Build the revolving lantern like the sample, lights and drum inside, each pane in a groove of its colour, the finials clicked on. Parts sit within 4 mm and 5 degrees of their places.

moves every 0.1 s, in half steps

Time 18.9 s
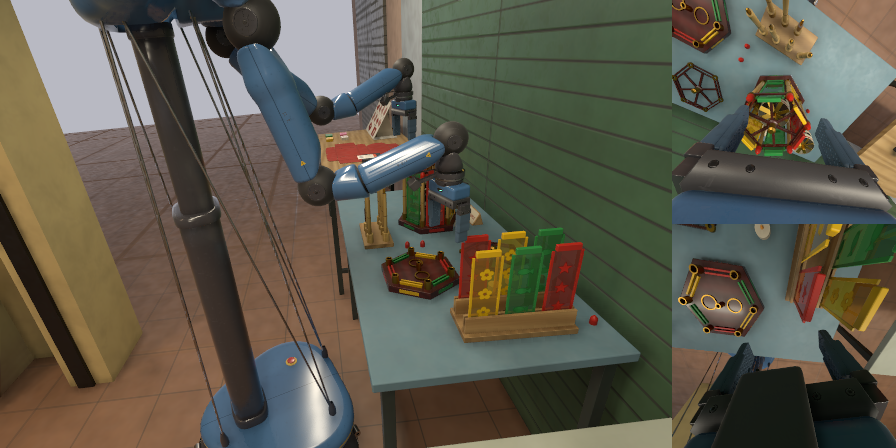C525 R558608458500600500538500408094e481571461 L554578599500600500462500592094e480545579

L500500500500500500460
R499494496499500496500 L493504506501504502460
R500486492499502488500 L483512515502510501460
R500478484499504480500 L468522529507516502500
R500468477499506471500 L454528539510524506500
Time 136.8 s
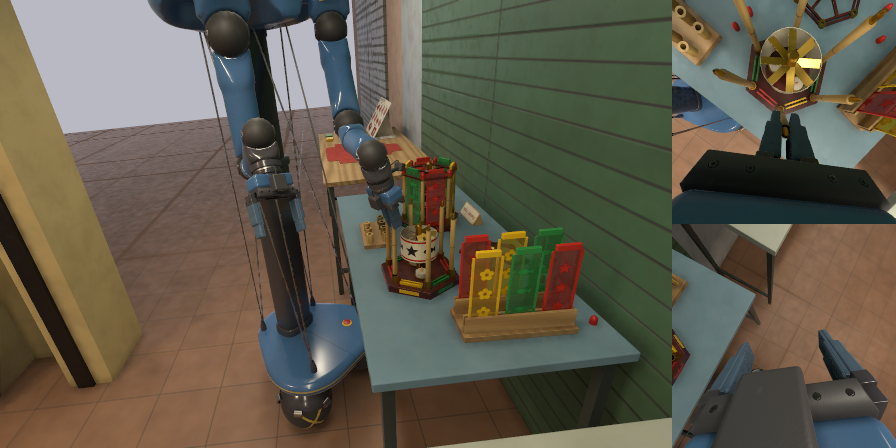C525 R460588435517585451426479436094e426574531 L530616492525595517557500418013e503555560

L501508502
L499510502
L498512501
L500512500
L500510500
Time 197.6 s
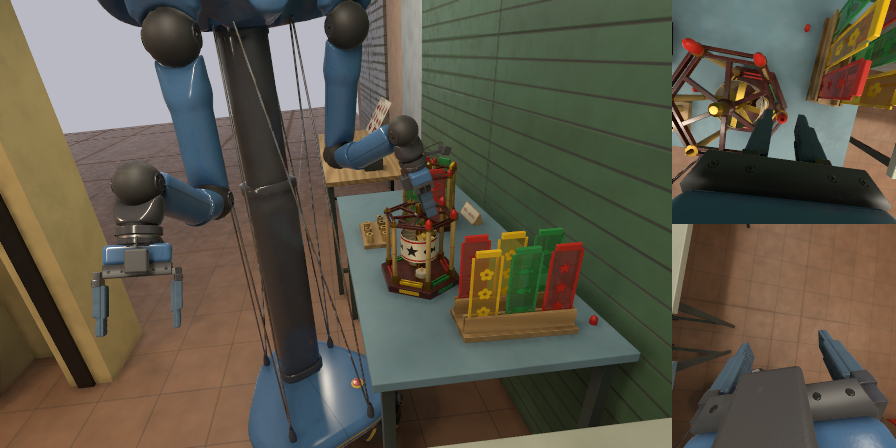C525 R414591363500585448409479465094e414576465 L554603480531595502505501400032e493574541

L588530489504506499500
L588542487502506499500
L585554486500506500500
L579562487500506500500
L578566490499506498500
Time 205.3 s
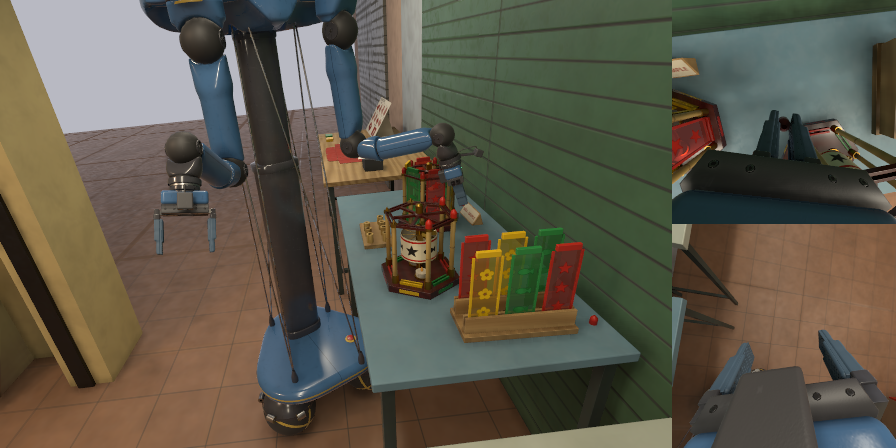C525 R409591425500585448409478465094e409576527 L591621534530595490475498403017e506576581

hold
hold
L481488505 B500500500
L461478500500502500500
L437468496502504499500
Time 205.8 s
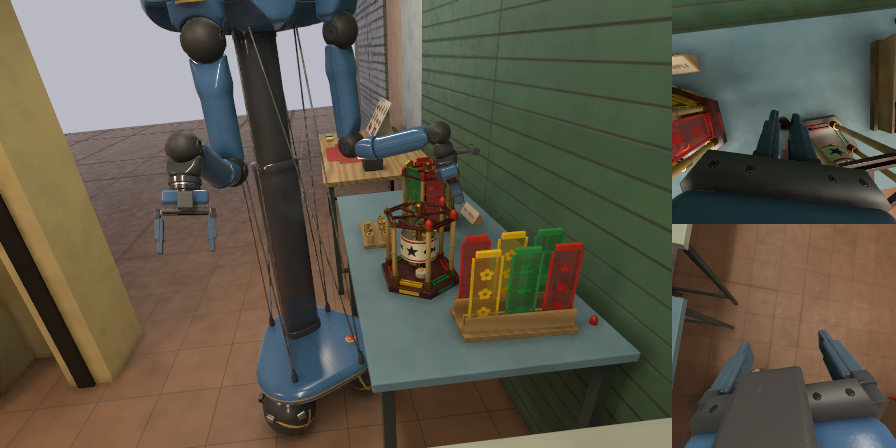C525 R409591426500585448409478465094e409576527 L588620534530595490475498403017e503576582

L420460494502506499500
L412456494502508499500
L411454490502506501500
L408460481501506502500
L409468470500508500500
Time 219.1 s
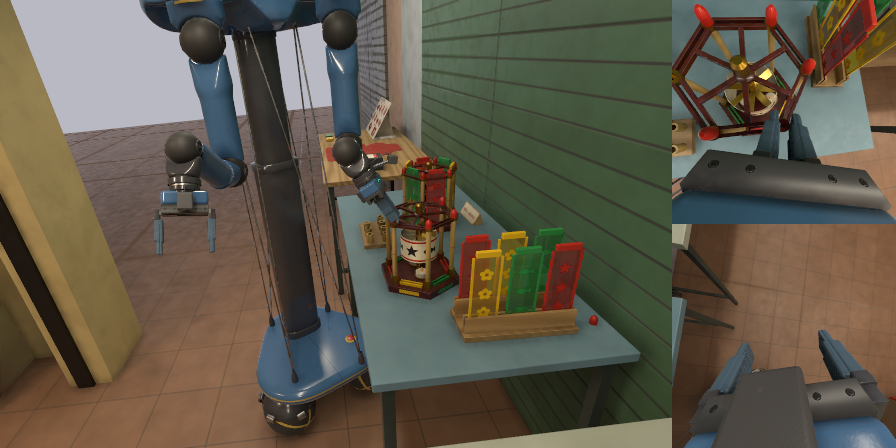C525 R409591425500585448409479465094e409576527 L530610491553584489481500402017e501576576

L500510500
L500512500
L499514502
L501518502
L502524501
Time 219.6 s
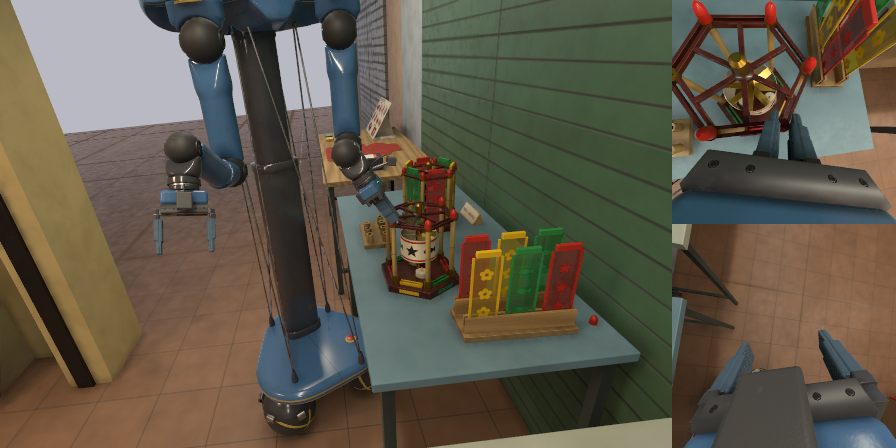C525 R408591426500585448409479465094e409576527 L530611491554583488481499402016e501576576

L501502498500500500500
L502500501502500501500
hold
hold
hold
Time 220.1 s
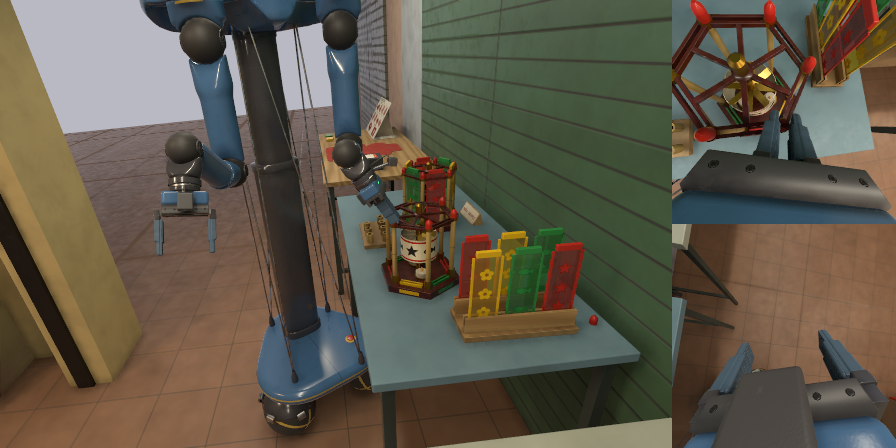C525 R409591425500585448409478465094e409577527 L530611490553584489481499402017e501576576

hold
L500500500
L500500500502500501515
L501500502
hold
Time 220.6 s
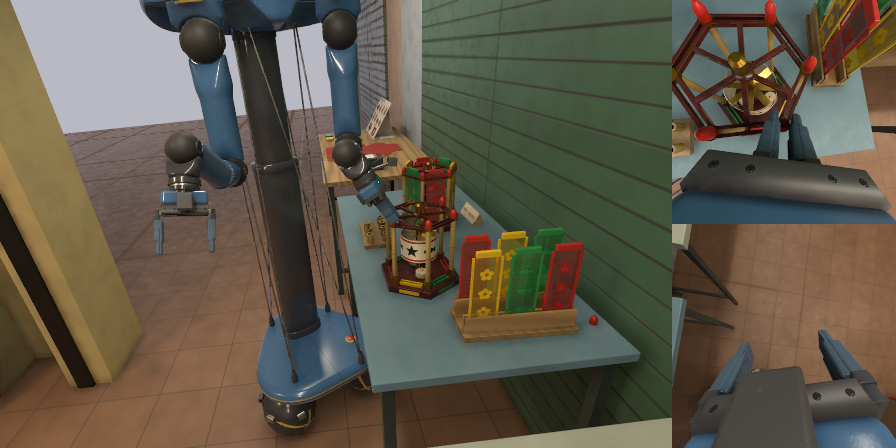C525 R409591425500585448409479465094e409576527 L530611491553584489481500402019e501576576

hold
hold
hold
hold
hold
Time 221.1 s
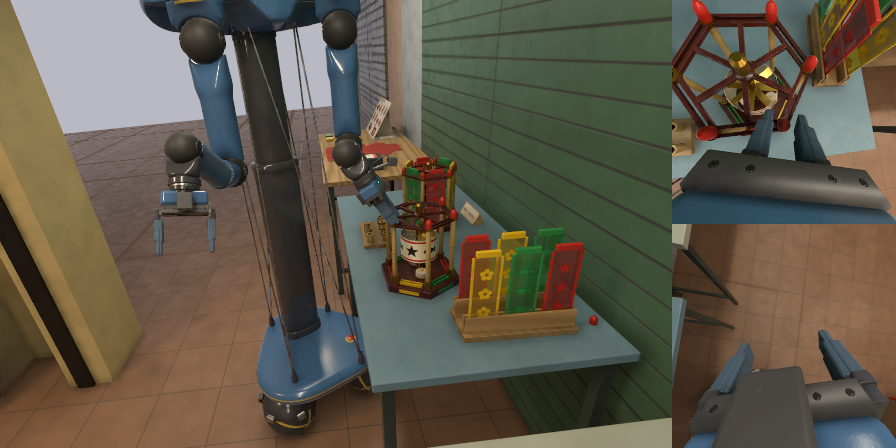C525 R409591425500585448409479465094e409576527 L530611491553584490481500402032e501576576

L490484501
L480468503
L475458507
L478458504500500500492
L500472494501496496500
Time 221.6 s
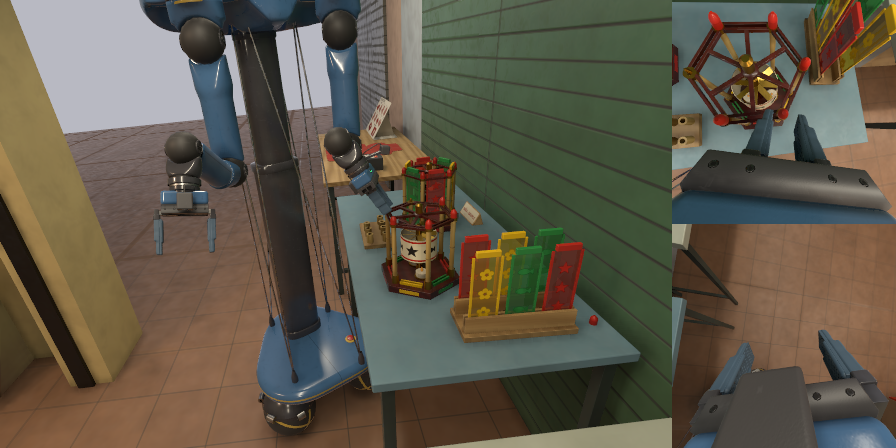C525 R409591425500585448409479465094e409576527 L525602491553584489481500402032e501576574

L530488482500494492500
L559494466500492492500
L579492452499492490500
L585494447499492490500
L585498447497492490500
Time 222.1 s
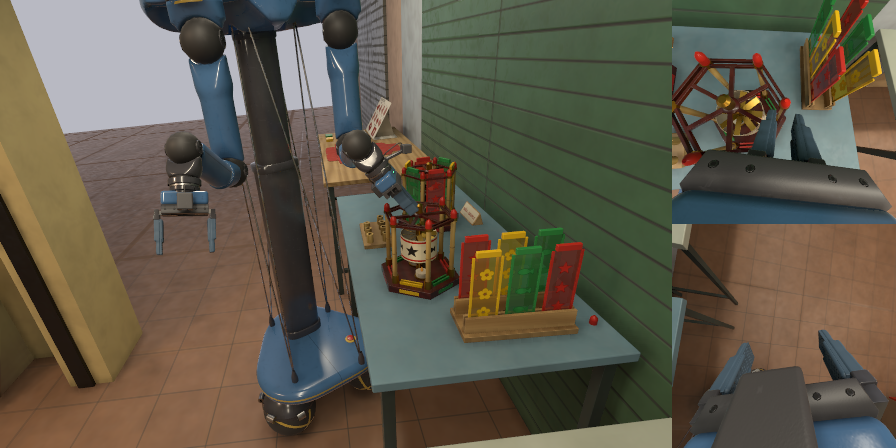C525 R409591425500585448409479465094e409576527 L542601482560579494488501401024e503574563

L585498447497492490500
L588498448499492490500
L588498448499492490500
L587498446497494490500
L587498446497494490500
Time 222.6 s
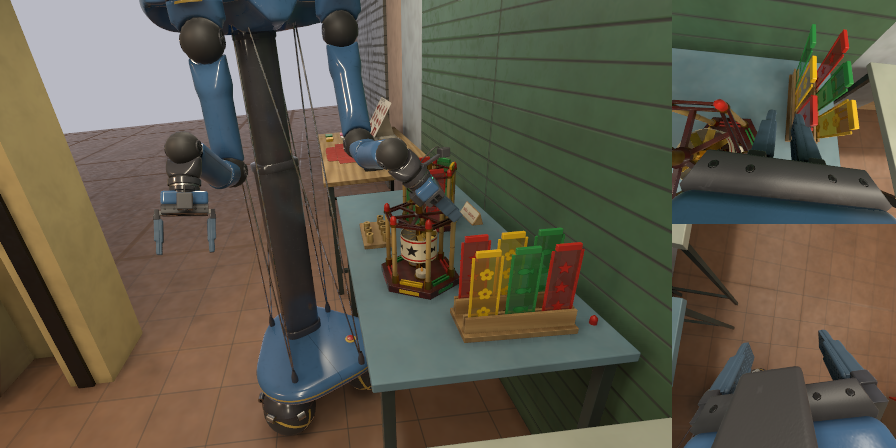C525 R409591425500585448409479465094e409576527 L568600465568573498496501400024e510568546

L586500449497494490500
L584504451497494490500
L580508456497494490500
L563510465498496492500
L541512477499498496500
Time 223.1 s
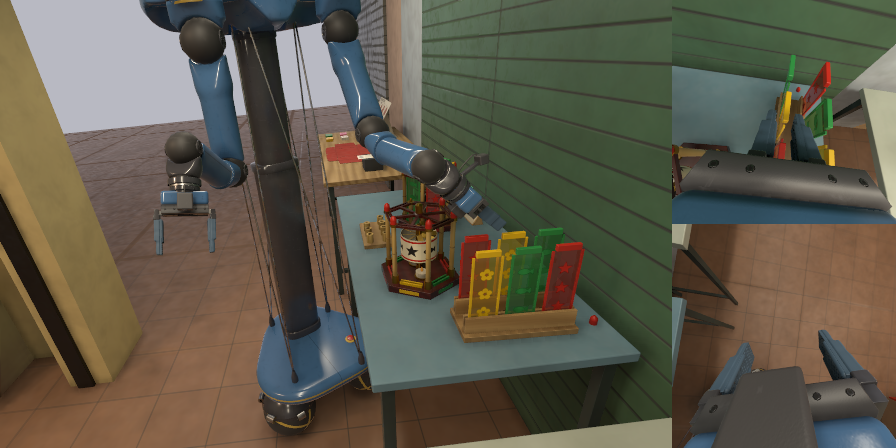C525 R409591425500585448409479465094e409576527 L589602454574567502502500400024e519557530

L524508488
L509502496499500498500
L502500499
hold
hold
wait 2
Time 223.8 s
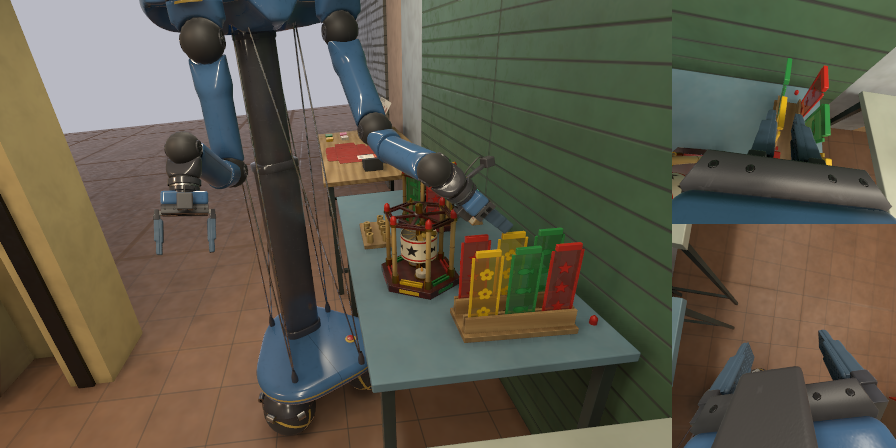C525 R409591425500585448409479465094e409576527 L591603453575567502502500400024e521554527

L511510501
L521520503
L527522501499500502500
L527522501
L523520502500500500500
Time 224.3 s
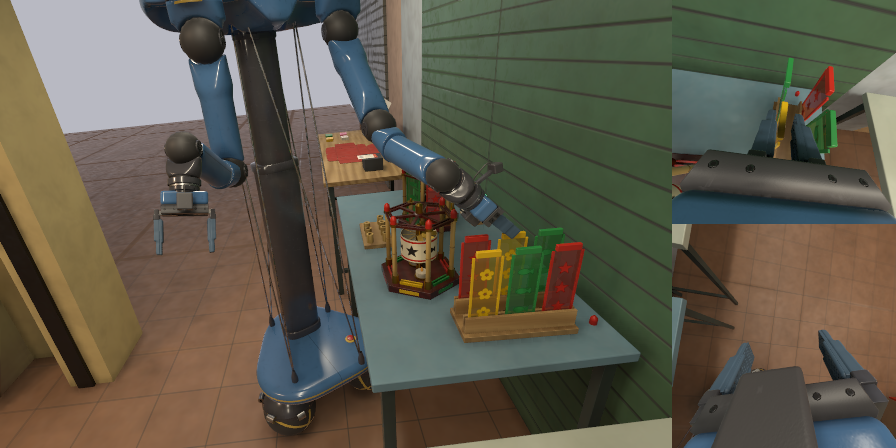C525 R409591425500585448409479465094e409576527 L596607453574567502503499400024e525552525

L517516502
L509508502
hold
hold
L500500500500500500483
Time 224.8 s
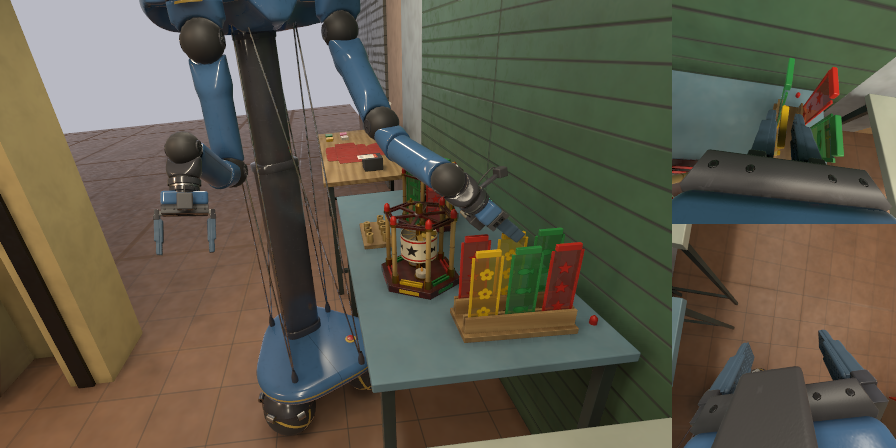C525 R409591425500585448409479465094e409576527 L599610453574567502502500400024e526550524

L500500500
hold
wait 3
L500500500500500500497
hold
hold
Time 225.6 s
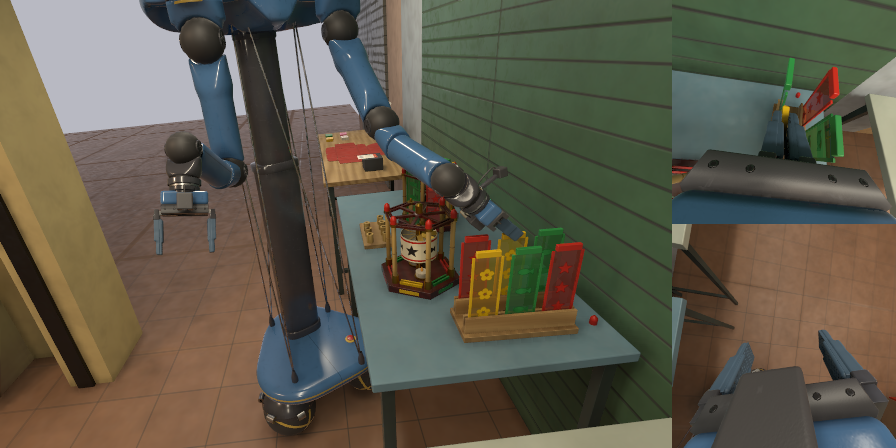C525 R409591425500585448409479465094e409576527 L599610453574567502503500400009e526550524

L500480500
L500458500
L500446500
L499442502
L497442511506502500500
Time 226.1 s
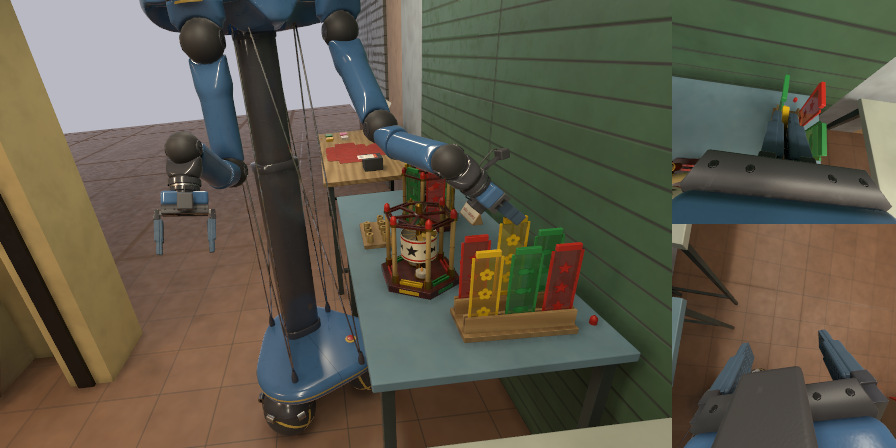C525 R409591425500585448409479465094e409576527 L599600453574567501502500400009e525552526

L493440520512504499500
L477438531512510497500
L459436540508514498500
L440436539501514498500
L425434530496514499500
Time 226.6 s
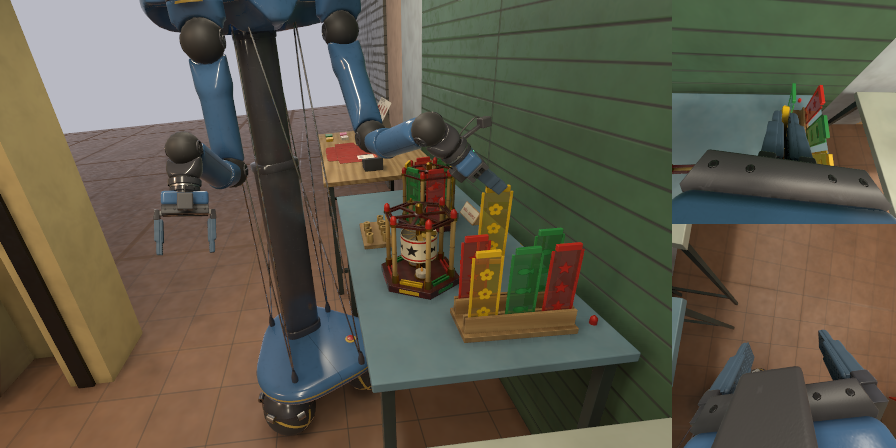C525 R409591425500585448409478465094e409576527 L590582461575566499492507401009e519561536

L417434524492514500500
L416436520492516500500
L418438519492516500500
L419436523490516501500
L420434525492516502500
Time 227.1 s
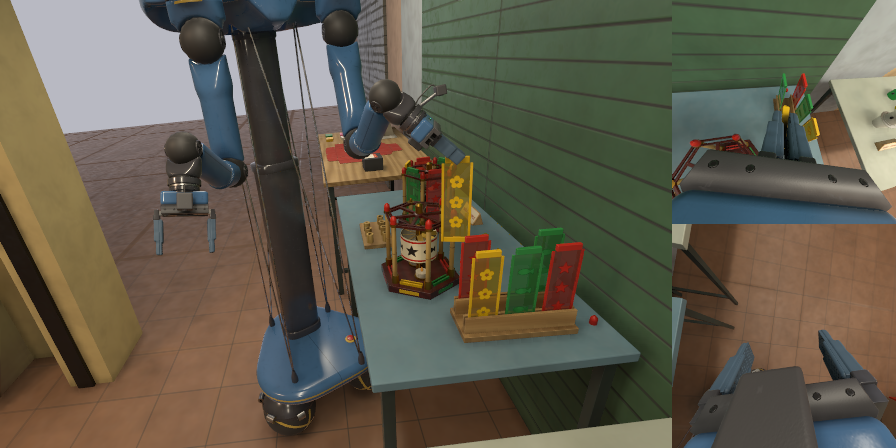C525 R409591425500585448409479465094e409576527 L565562469573566480475497403009e510568545

L420434527492516502500
L420438535494516502500
L423446545498516501500
L433466553502516501500
L447490557508516500500
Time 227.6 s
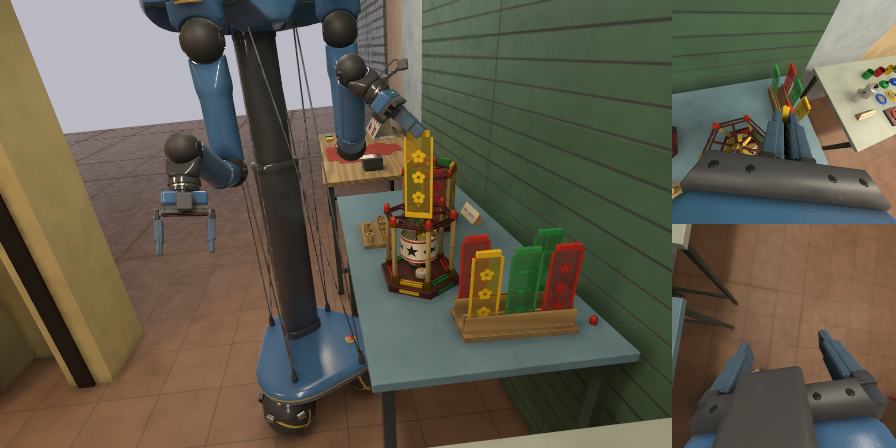C525 R409591425500585448409479465094e409576527 L546549479568566468462495408009e503571551

L469514541510510497500
L488530518508504498500
L499530504
L500520500
L499508498
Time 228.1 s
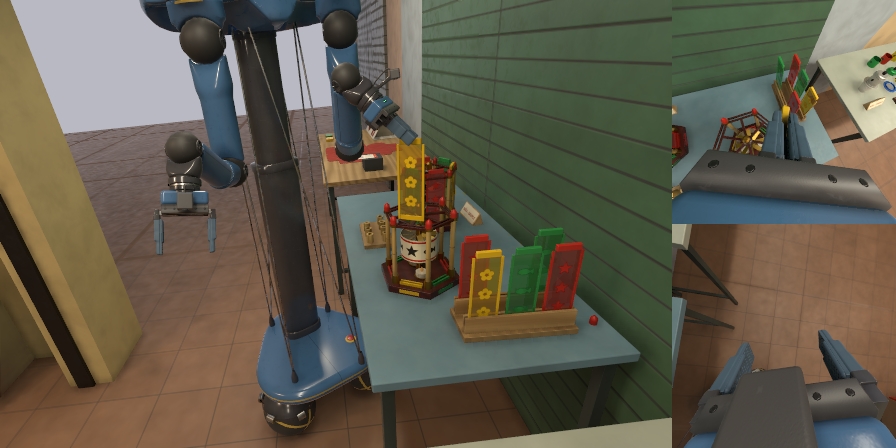C525 R409591425500585448409479465094e409576527 L542555485567567468457500410009e502573559

L499502498
hold
hold
hold
L501502502500502500500
L501506502502502499500
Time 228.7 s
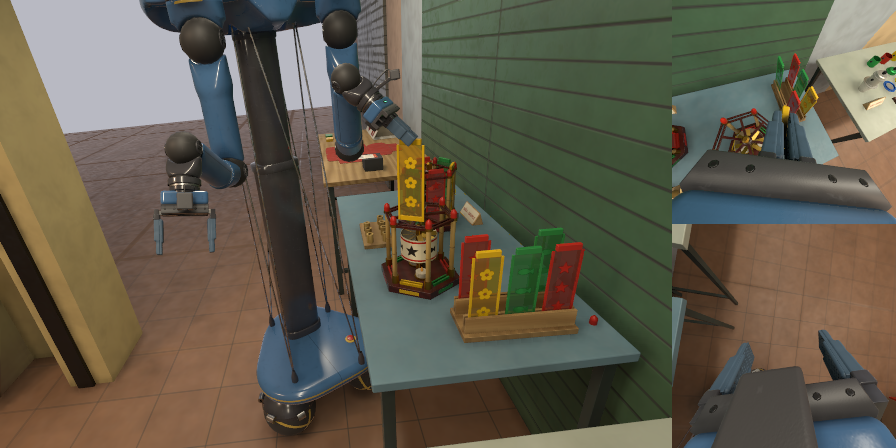C525 R409591425500585448409479465094e409576527 L542555485567567468457500410009e502573560

L501510502
L500510500
L498510501
L498510501
L500512500
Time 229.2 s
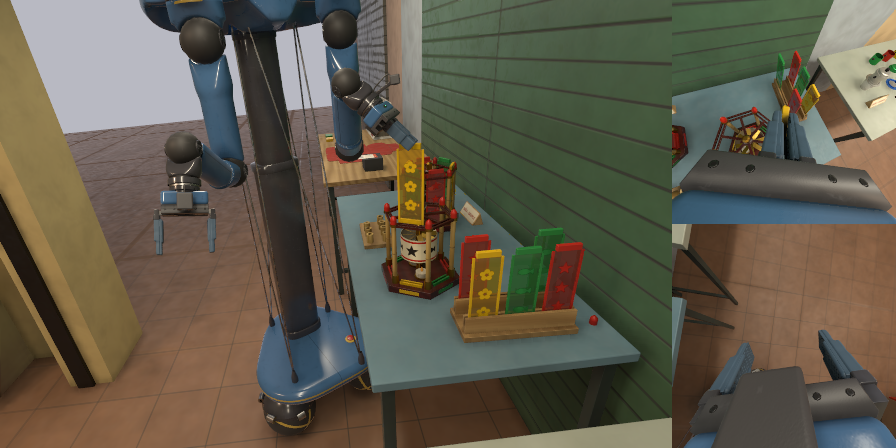C525 R409591425500585448409479465094e409576527 L542558485567567468456501410009e502574562

L500512500
L501510502
L501512502
L500500500
hold
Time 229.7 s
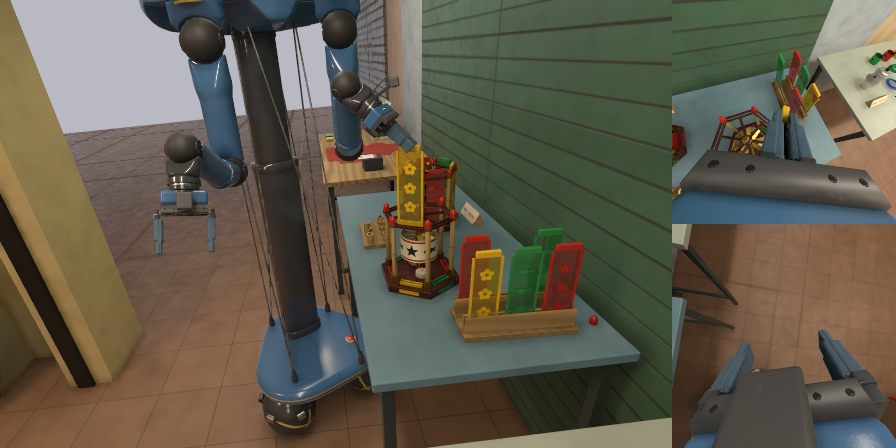C525 R409591425500585448409479465094e409576527 L541559485567567468456500410009e502574563

hold
L502500499
hold
hold
hold
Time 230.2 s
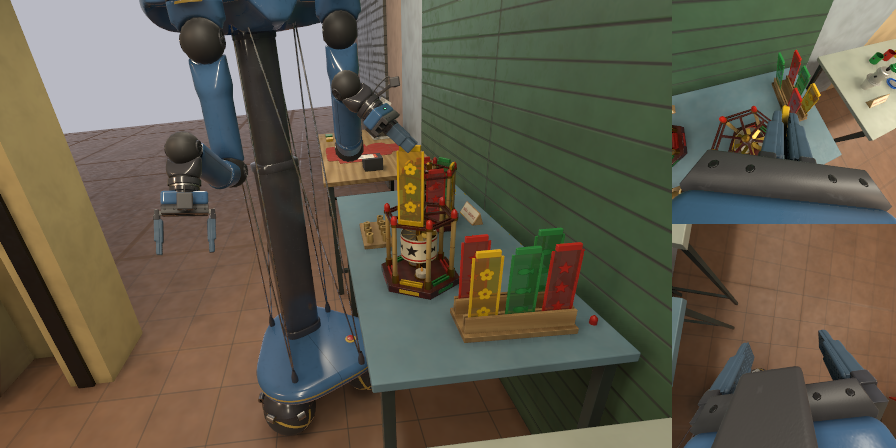C525 R409591425500585448409479465094e409576527 L542559485567567468456501410009e502574563

L502494499
L502490499
L500492500
hold
hold
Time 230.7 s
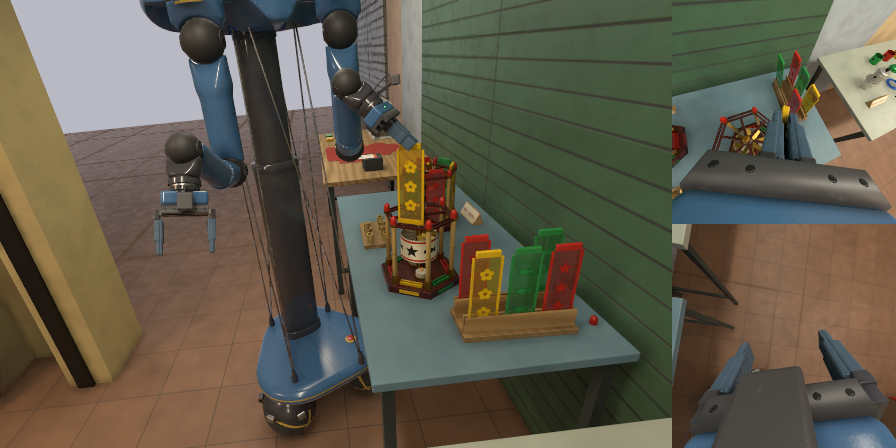C525 R409591425500585448409479465094e409576527 L542558485567567468456501410009e502574562

hold
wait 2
L502502499
L502506499
L501510502
L499510502
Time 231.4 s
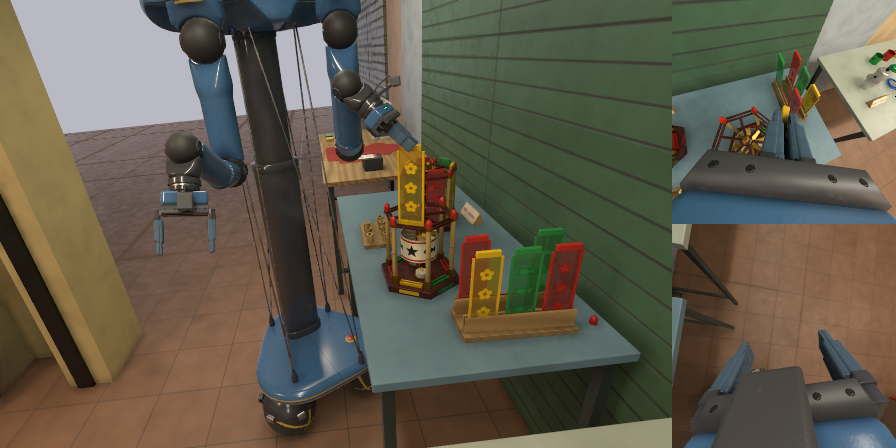C525 R409591425500585448409479465094e409576527 L542559485567567468456501410009e502574563

L498510501
L500514500
L502500499
hold
hold
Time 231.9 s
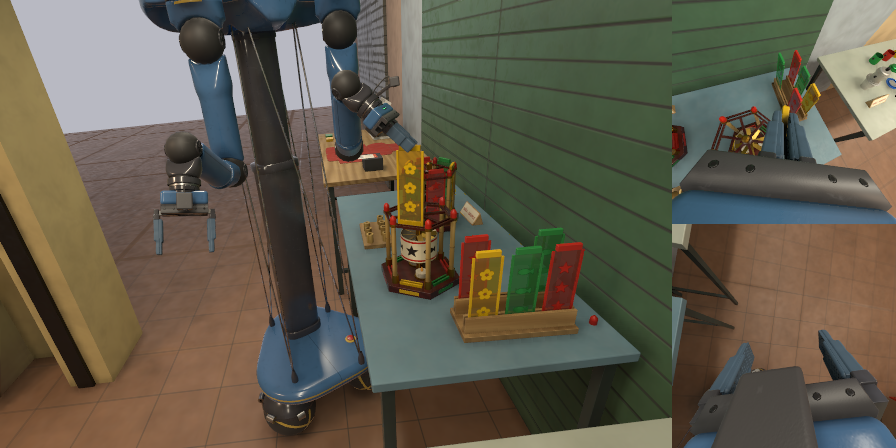C525 R409591425500585448409479465094e409577527 L542559485567567468456501410009e502574563

hold
hold
hold
hold
L502494499
